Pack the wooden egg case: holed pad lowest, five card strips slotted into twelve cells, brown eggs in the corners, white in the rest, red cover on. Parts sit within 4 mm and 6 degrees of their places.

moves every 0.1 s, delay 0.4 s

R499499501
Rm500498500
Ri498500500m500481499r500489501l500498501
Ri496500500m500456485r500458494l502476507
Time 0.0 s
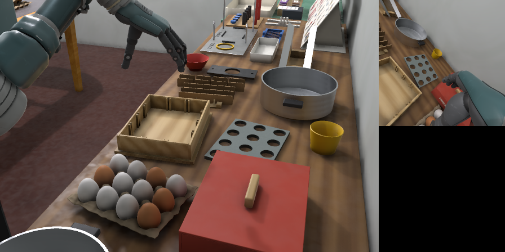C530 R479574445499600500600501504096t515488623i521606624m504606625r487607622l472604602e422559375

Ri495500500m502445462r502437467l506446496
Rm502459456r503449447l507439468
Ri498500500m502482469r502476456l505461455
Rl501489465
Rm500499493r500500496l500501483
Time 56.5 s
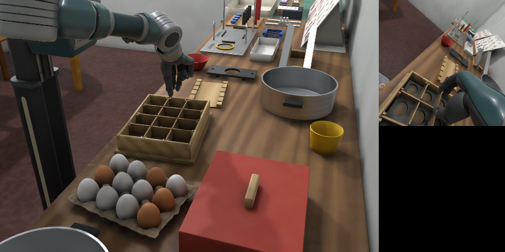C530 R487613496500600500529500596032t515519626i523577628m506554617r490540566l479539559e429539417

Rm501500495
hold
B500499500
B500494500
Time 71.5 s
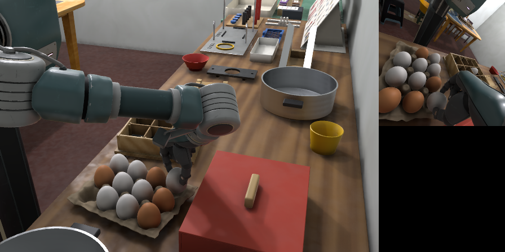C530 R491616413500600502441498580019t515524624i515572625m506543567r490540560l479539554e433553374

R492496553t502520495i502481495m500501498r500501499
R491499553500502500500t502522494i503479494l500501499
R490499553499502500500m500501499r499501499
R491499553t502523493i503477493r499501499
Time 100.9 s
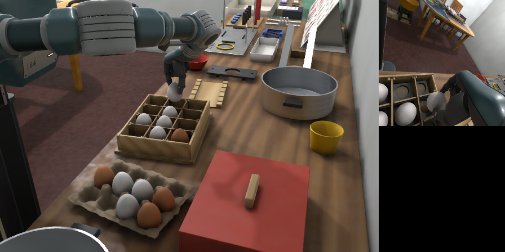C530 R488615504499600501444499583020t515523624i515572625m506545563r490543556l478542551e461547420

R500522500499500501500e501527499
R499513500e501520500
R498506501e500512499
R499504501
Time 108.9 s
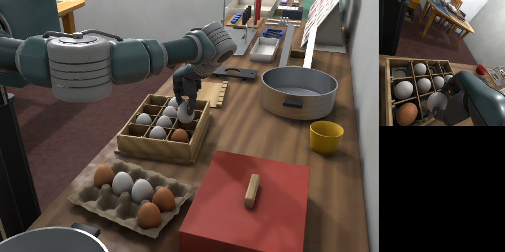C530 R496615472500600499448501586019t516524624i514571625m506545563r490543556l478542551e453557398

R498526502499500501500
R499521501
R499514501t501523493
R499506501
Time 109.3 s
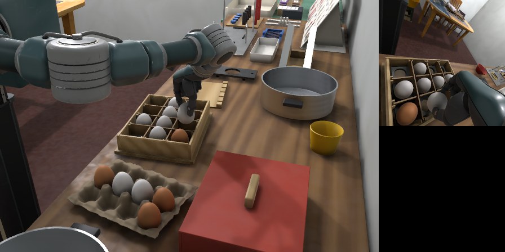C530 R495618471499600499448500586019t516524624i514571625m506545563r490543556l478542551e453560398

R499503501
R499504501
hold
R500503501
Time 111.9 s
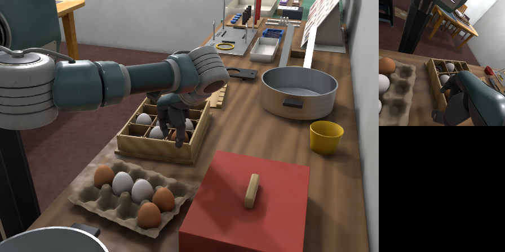C530 R487616431499600499444500583025t515519624i515575625m506543574r490541565l478539558e434557375

R489501450499498500500
R489502452
R491506460500499500500
R494510471
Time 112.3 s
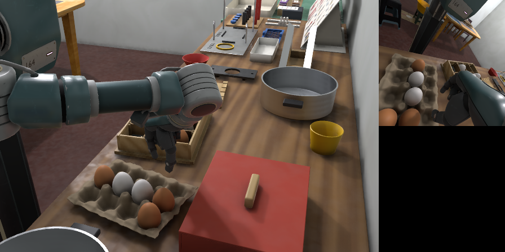C530 R483616409500600500442500581025t515519624i515575625m506543574r490540566l478539560e424558367

R497508486499499500500
R499502497
hold
hold
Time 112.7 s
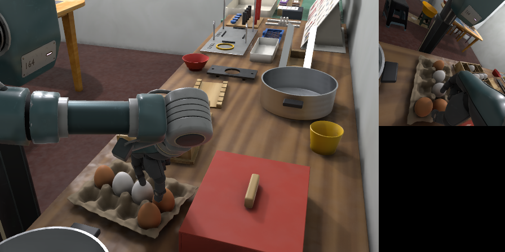C530 R479619391500600501441499581025t515519624i515575625m506543574r490540566l478539560e417559364

R499511501500500501500
R499521501499500502500e507505503
R500520501
R500512501
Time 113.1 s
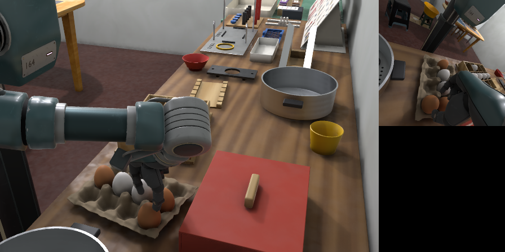C530 R479619389500600500440500580025t515519624i515575625m506543574r490540566l478539560e417559364

R499506502
hold
R499500501
hold
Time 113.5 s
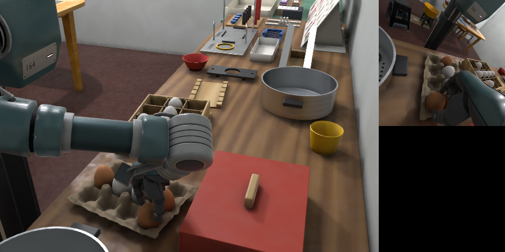C530 R479627389498600499440500580025t515519624i515575625m506543574r490540566l478539560e419561365

Rt500503500i500498500
Rt500505500i500495500
R500499502500501500500t500505500
Rt500505500i500501500
R500500501500499500500t501507499i501492499l501500499
Rt501516496i502483496m500500497r500500497l501500497
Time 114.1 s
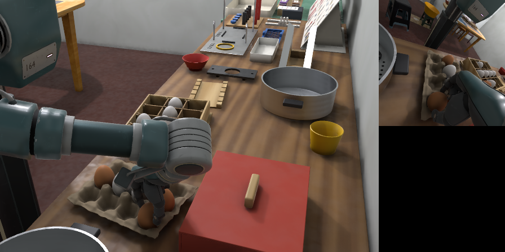C530 R479628389498600499440500580023t515520624i515574625m506543574r490540566l478539560e419562365

Rt502522493i503476493
R499498501m500500497r500500497l501500497
R499496501t501523493i503476493m500500497r500500497l501500497
R499487501m500500497r500500497
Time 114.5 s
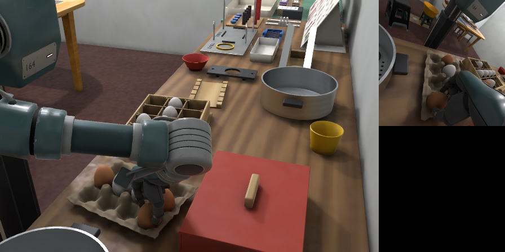C530 R479628389498600499440499580019t516523625i515573625m506543573r490540565l479539559e419562365

R499477503m500500497r500500497l500500498
R499463508t501516496i502484496m500500497r500500497l500500498
R498456516t502518495i502481495m500500497l500500498
R497466535500501500500t502520495i502479495m500500497r500501498l500501498
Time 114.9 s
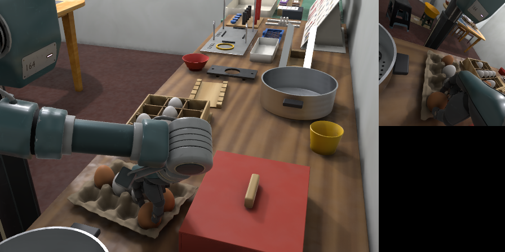C530 R479627389498600499440499580018t515524624i516571625m506543569r490540561l480539556e419561365

R497481554t502523494i502477494
R497492562500501500500m500501498r499501499l500501499
R497497564i503477493r499501499l500501499e515496509
R496500564e519496512
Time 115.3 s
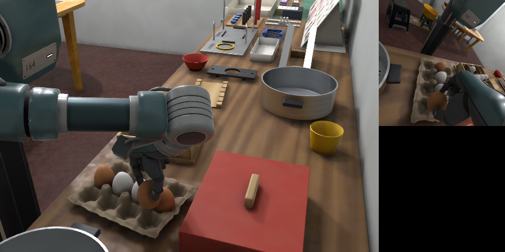C530 R478611394498600499440500580019t515524624i516571625m507543566r491540558l479539553e418555365

R496500565501501499500
R496500565m500501499r500502499l500501499
R496500564501501500500
R496500564500501500500
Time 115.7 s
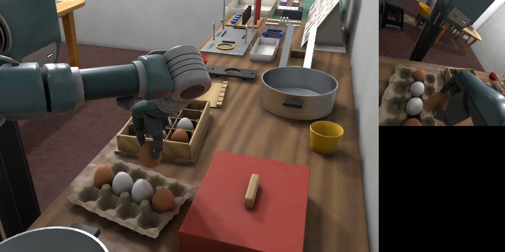C530 R477608420498600499441500581019t515524624i514571625m507544563r490541557l479541552e425553369

R497500565500501499500
R497500565501502499500
R496500565
R497500565501501499500
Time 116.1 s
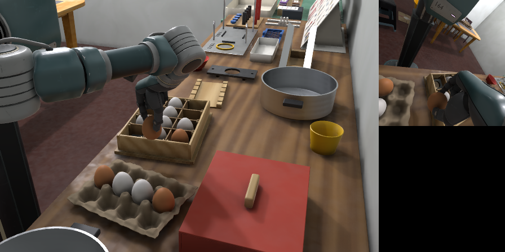C530 R476608448499600499442500582019t515524624i514571625m506545562r490543556l478542551e436552378

R497501564
R497503563501501499500
R497507559
R498514545500501499500
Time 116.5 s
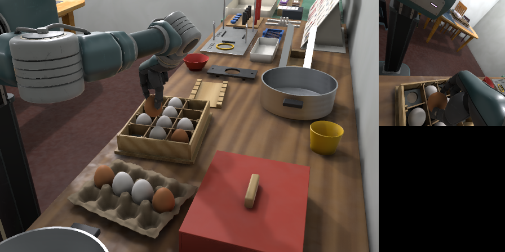C530 R475608476499600499444501583019t515524624i514571625m506545562r490543556l478542551e449551393

R499518529
R500513513
R499504504
hold
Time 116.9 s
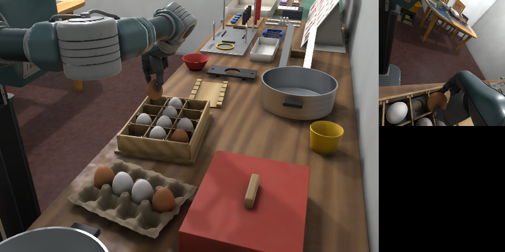C530 R473611501500600499444501583019t515524624i514571625m506545562r490543556l478542551e459552411

hold
R500511500501501500500
R500522500502501500500t501523493
R500524500
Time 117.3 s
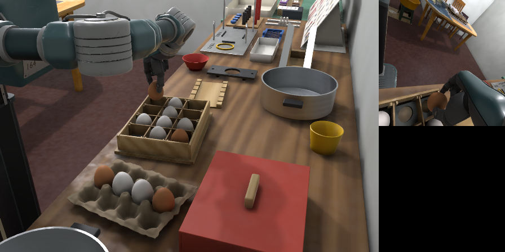C530 R473615506500600499445501583019t515524624i514571625m506545562r490543556l478542551e460553414

R499521501
R499514501
R499507501
R499503500
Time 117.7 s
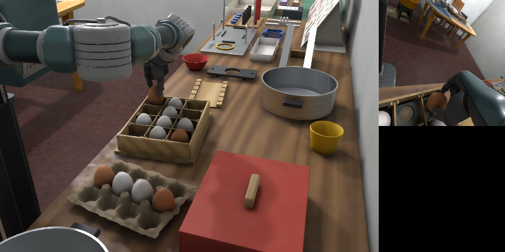C530 R473621506500600501446500584019t515524624i514571625m506545562r490543556l478542551e460558413

R499503501
R499502501
hold
hold
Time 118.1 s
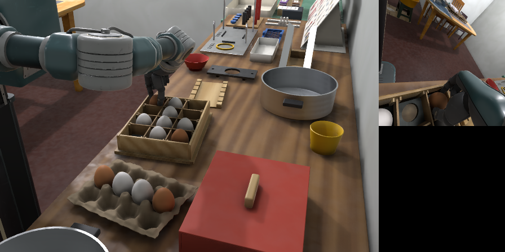C530 R473626506501600501445500584019t515524624i514571625m506545562r490543556l478542551e460560414

Rt500512498i502488498
R500502501500501500500t500501500i500499500
Rt500499500i500501500
R499501501499499500500t500499500i500501500
Rt500498500i500502500
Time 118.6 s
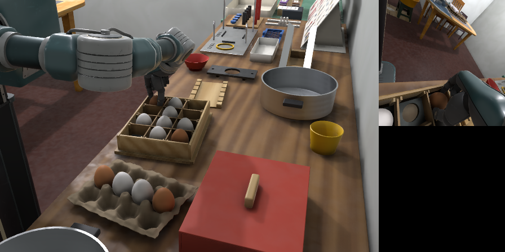C530 R473627506501600501445500584020t515524624i515571625m506545562r490543556l478542551e460561414

R499498501500500500500t500498500i500502500
R499487500t500498500i500502500
R498477498500498500500
R494476483500489500500i500499500m500499505r500498504l500498504
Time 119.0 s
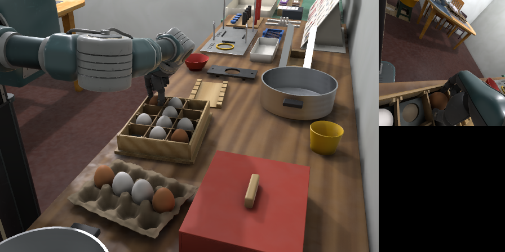C530 R473627506501600500445500584023t515521625i515573626m506545562r490543556l478542551e460560414

R491480466500480500500i500499500m500498507r500499504l500499503
R488487454500475500500m500499508r500498507l501498506
R486495448499472500500m500500506l500500503
R485499446499471500500m500500505r500500503l500500503
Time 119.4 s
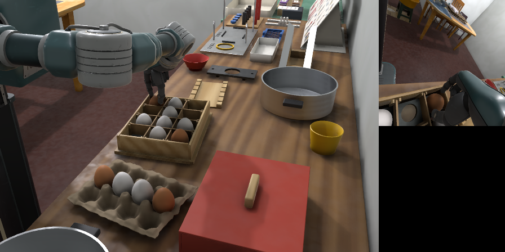C530 R473620505501600501443500582026t515519625i515575626m506545562r490543556l478542551e459557411

R485500447499470500500r500500502l500500502
R485500447499470500500r500500502
R486500447498471500500
R486500447498471500500r500500502l501500501e485494478
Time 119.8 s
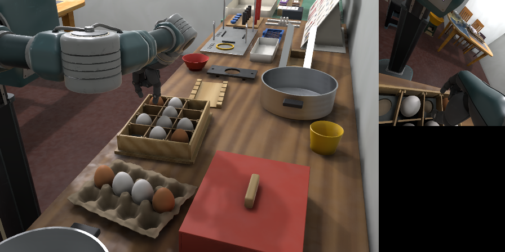C530 R467616481501600501414500550025t515519625i515574626m507544572r490541563l478540557e454557400

R486501447498471500500e483494477
R485501447499471501500l500499501e481486478
R485501447499471501500l500499501e479473480
R486500447498471500500e476465481
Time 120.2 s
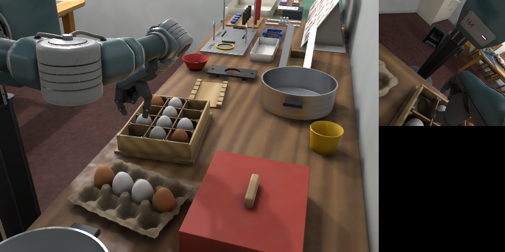C530 R461616458501600501400501508025t515519625i515574626m507543574r490541565l478540558e448555390

R486502449498471500500e475471482
R488507457499475500500e478488484
R491510468499481500500
R495508483499489501500
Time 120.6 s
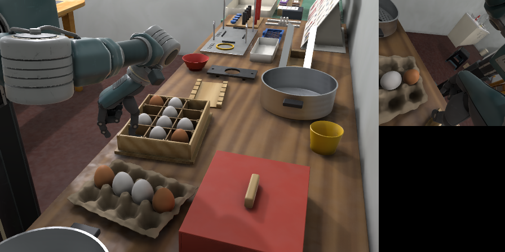C530 R455616434500600501406501466025t515519625i515574626m507543574r490541566l479539560e438545380

R498503495
R500500501499499500500
hold
R499501501
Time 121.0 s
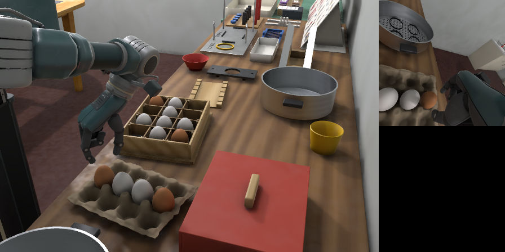C530 R451619420500600500419500442025t515519625i515574626m507543574r490541566l479539560e430543374

R500510501499496500500
R500519502498493500500
R500519503499495499500
R499514502
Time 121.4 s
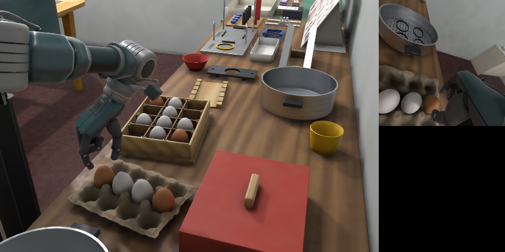C530 R451619420500600500420500440025t515519625i515574626m507543574r490541566l479539560e430543374

R499507501
R499502501
hold
hold
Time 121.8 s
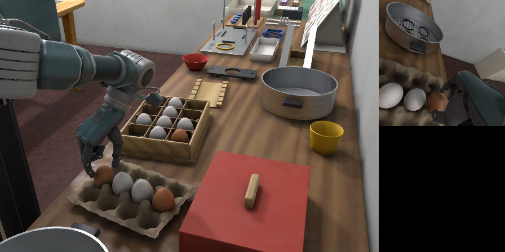C530 R452626420500600499424499435025t515519625i515574626m507543574r490541566l479539560e433547376

R500500501i501499500
R500501501
hold
hold
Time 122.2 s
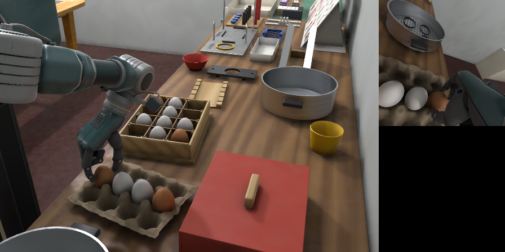C530 R451627420500600499424499435025t515519625i515575626m507543574r490541566l479539560e433547376

hold
Rt500506500
R499500501499501500500i500499500
hold
